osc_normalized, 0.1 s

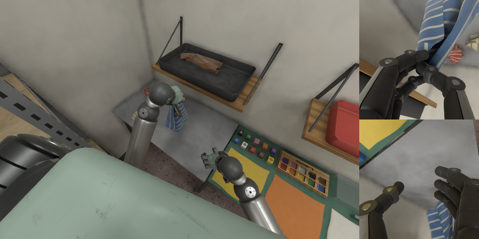R 407 -38 150, 45 20 -87, -67 72 -18, 49, tips 0 -35 145, 23 34 147, 0 33 146, -23 33 146. L 545 221 346, 68 7 -73, -50 77 -39, 0, tips 0 5 142, 23 5 142, 0 -10 150, -23 10 142. Base. Head 23 54. Camera 120 28 814, 53 22 -81, 39 -92 0

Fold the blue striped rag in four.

[0.000, 0.000, 0.000, 0.000, 0.000, 0.000, 0.21, 0.000, 0.000, 0.000, 0.000, 0.000, 0.000, 0.000, 0.000, 0.000, 0.000, 0.000, 0.000, 0.000, 0.000, 0.000, 0.000, 0.000, 0.000, 1.00, 0.000, 0.000, 0.000, 0.000, 0.000, 0.000, 0.000, 0.000, 0.000, 0.000, 0.000, 0.000, 0.000, 0.000, 0.000, 0.000, 0.000]
